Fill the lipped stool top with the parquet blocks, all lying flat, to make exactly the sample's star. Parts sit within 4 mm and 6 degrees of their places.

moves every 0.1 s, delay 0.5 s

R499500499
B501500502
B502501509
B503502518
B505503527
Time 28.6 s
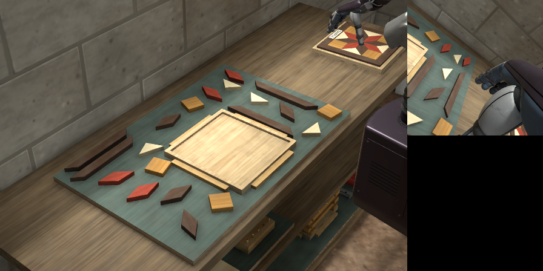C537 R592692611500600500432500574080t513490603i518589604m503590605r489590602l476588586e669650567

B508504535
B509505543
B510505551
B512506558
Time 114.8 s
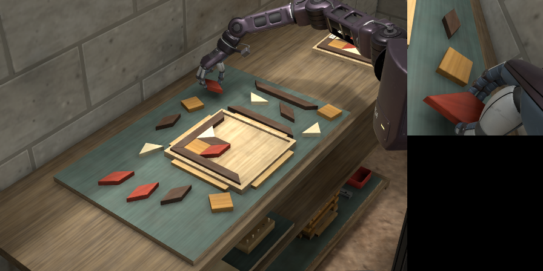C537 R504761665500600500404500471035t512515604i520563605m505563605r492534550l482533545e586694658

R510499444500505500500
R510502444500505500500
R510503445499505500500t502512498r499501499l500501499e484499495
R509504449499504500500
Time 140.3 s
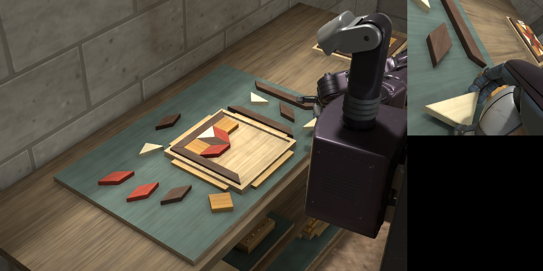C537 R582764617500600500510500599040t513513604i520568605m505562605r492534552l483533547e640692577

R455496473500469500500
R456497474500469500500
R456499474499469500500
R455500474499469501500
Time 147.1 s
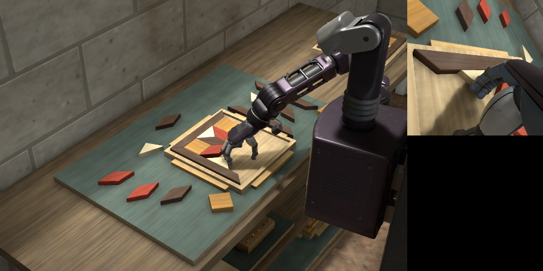C537 R523767575508600500401508489051t513507604i520572605m505569605r492534556l482533550e601694596

R495501501m501508501
R498501499
R498501499m501509500
R500501499m500509500
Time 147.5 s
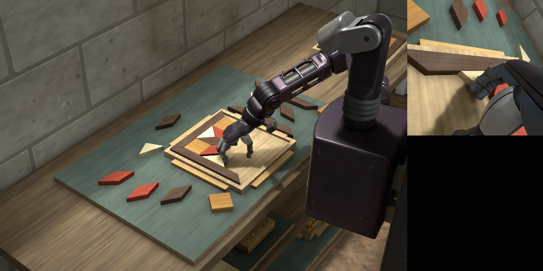C537 R520767577508600500401508489051t513506604i520572605m505569605r492534556l482533550e598694596

R503501498m500510500
R504498498m500510500
R504492499m500509501
R502489498
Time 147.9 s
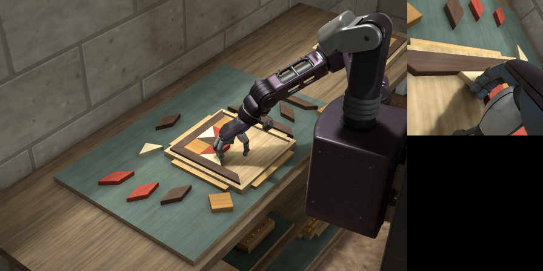C537 R518767579508600500401508489051t513506604i520572605m505569605r492534556l482533550e596694597

R502494498m500499500
Rm500494500
Rm500493499
hold
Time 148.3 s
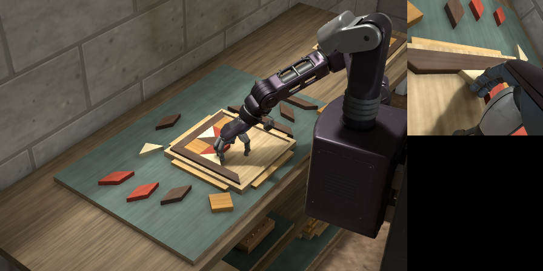C537 R519766579508600501401508489054t513506604i520572605m506574605r492534556l482533550e597693596

R495496493500502500500t500503501i500498500m500495500
R486490485500506501500t500506500i500497500m500499500r500500499
R475487475500511502500t500502500i500498500m500498500
R465488467501515502500t500505500i500498500m500498500
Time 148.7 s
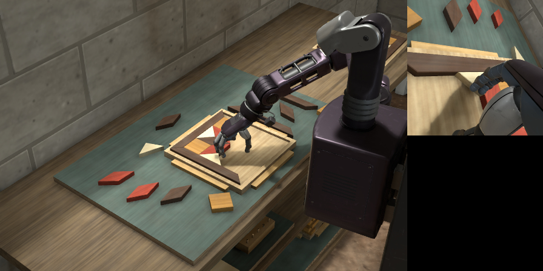C537 R519764579508600501401508489055t513506604i520572605m506577606r492534556l482533550e599693596

R459491462501517502500t500499500i501500500m500499500e447504500
R456495460500519503500m500499500e440507495
R457499460500519503500e440510490
R458503460501519503500e436513482
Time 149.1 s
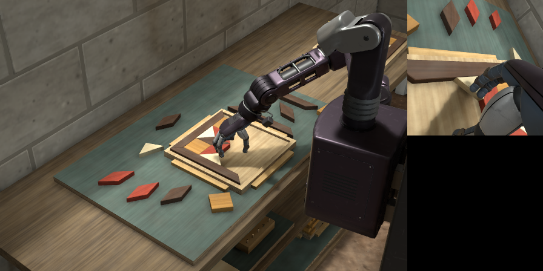C537 R515761576507600500400507495048t513510604i520570605m506571605r492534556l482533550e593693597

R461506463501517503500i499500500
R467508468501515502500
R475509475501512502500e463505480
R484508483501508502500e474496485
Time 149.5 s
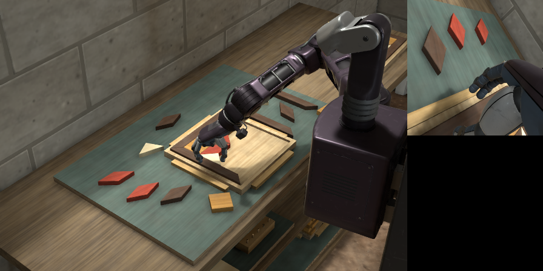C537 R501758563505600499401505516046t513510604i520569605m506570605r492534555l482533550e575694596

R491506490e485494491
R497503495500501500500e495497497
hold
hold
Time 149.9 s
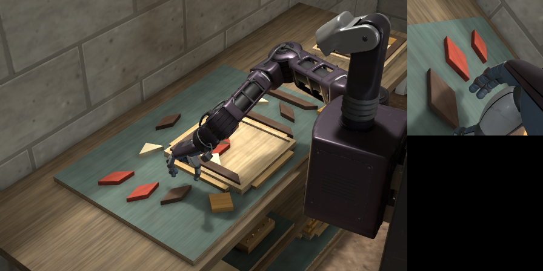C537 R484760548502600500408502540047t513509604i520570605m506570605r492534555l482533550e550700587

hold
R500509499
R500517500500501500500
R500517500
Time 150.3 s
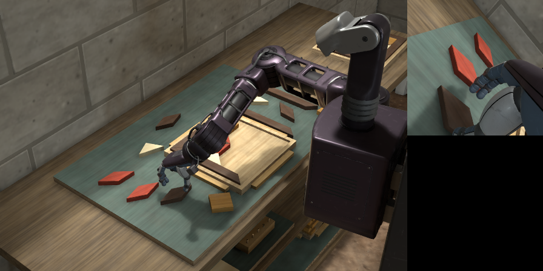C537 R479763543500600500411500547047t513509604i520570605m506570605r492534555l482533550e542698582

R500514499
R501510499
R501507499
hold
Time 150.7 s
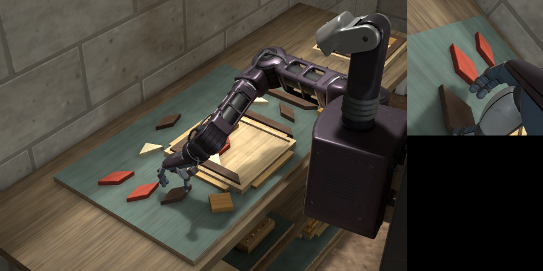C537 R479766544500600500412500547047t513509604i520570605m506570605r492534555l482533550e542701582

hold
hold
Rt500505500i500490500m500490500
hold
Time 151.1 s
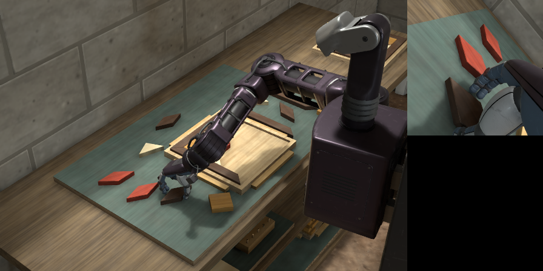C537 R479770544500600500412500547047t513509604i520570605m506570605r492534555l482533550e542703581

Rt500505500i500495500m500495500
Rt500500501i500499500m500499500
Rt500505500i500498500m500499500
Rt501510499i500495499m500496499r500500498l500500498
Rt501513498i500494499m500494498
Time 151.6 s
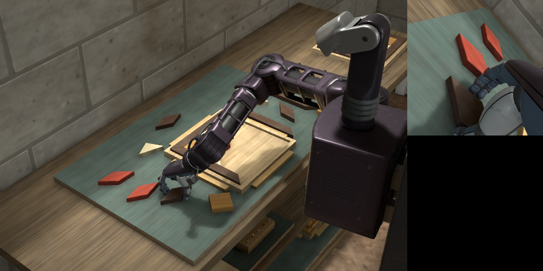C537 R479771544500600500412500547041t513511604i520565605m506565605r492534555l482533550e542704581

Rr500500497l501500498
R500498498t501513498i499493499m499492498l501500498
R500494498500499501500r500500498
R500485499r500500498l500500498e503489504
R501476499m500494499r500500498l500500498e500476504
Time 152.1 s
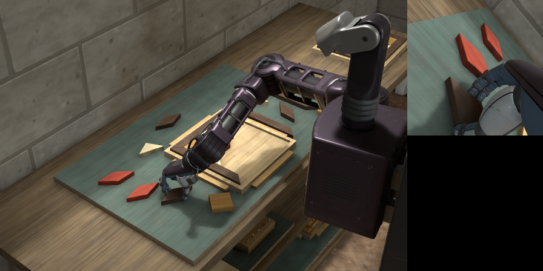C537 R479771544500600500412500547035t513514605i520562605m506562605r492534554l482533548e542704581

R506475503500498500500e506472508
R514481511500494500500t500513498r500500498l500501498e521478516
R525488523500489499500
R535491532500485500500
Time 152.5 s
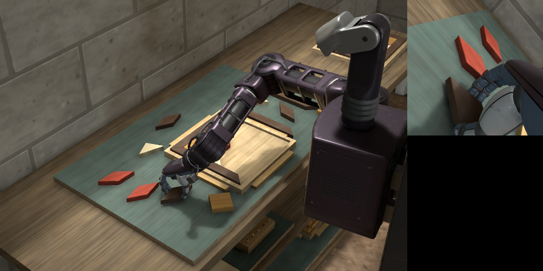C537 R479768544499600500411499546035t513514605i520561605m505561605r492534551l483533546e542702582

R541494537500482500500m500493498r499501499l500501499
R542496537500481500500
R542500538500481500500
R541503537500482499500
